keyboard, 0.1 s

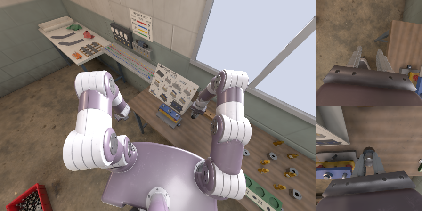R 278 762 411, 0 100 0, 83 0 -56, 24. L -255 710 372, -29 91 30, 72 1 70, 44. Base. Camera 904, 0 84 55, 100 0 0

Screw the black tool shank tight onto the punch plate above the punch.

R> a21 r8 w6 q2 x24
